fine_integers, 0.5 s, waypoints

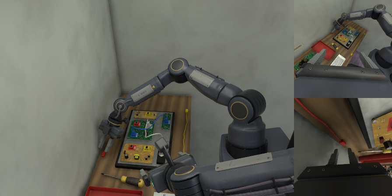R 652 -349 829, 48 39 -79, -71 70 -9, 31. L 429 61 1166, 14 -78 -61, -96 -27 13, 110. Base. Camera 496 543 1778, -6 -79 -61, -99 12 -5
65150,-34945,82946,-9980,22822,2276,3075,42890,6140,116628,19345,-13749,8266,11000,0,0,0

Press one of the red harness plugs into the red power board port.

65557,-34778,80090,-10647,22945,487,3075,42891,6184,116629,19345,-13754,8270,11000,-8,-21,-1
